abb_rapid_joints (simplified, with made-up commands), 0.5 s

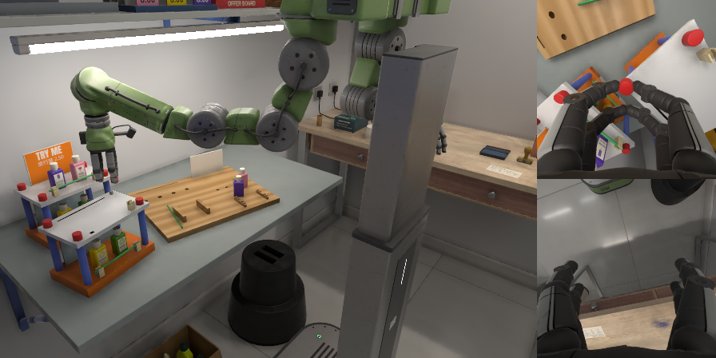R joints 100 -20 74 55 124 142 38, 10 -591 127, 0 0 -100, 97 -24 0, 126, tips 18 -74 147, 18 74 147, -18 74 147, -18 -74 147. L joints 33 19 57 37 120 148 53, 518 484 202, 1 -1 -100, -83 55 -1, 14, tips 19 14 146, 18 -16 146, -18 -5 142, -18 6 142. Torso joints 847. Base. Camera -438 958 677, 57 -70 -44, -77 -64 2
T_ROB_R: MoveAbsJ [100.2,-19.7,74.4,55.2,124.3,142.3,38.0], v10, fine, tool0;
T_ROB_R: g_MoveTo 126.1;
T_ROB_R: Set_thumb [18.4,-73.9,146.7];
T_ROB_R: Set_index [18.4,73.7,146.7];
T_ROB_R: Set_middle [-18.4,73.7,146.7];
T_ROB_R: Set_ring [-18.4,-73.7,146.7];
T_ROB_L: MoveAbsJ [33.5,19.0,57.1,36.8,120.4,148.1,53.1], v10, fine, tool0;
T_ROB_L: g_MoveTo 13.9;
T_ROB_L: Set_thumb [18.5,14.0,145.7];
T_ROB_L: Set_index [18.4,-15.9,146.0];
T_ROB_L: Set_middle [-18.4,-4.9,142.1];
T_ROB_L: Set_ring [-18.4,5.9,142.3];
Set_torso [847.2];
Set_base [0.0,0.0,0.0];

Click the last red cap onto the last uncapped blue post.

T_ROB_R: MoveAbsJ [100.3,-19.7,74.4,55.3,124.3,142.3,38.0], v10, fine, tool0;
T_ROB_R: Set_middle [-18.4,73.6,146.7];
T_ROB_R: Set_ring [-18.4,-73.6,146.7];
T_ROB_L: MoveAbsJ [35.4,21.7,52.4,37.1,122.9,144.6,53.2], v50, fine, tool0;
T_ROB_L: g_MoveTo 0.0;
T_ROB_L: Set_thumb [18.5,-3.5,137.8];
T_ROB_L: Set_index [18.4,9.4,133.7];
T_ROB_L: Set_middle [-18.4,9.8,134.0];
T_ROB_L: Set_ring [-18.4,-9.2,134.3];
Set_base [0.0,-0.1,0.0];
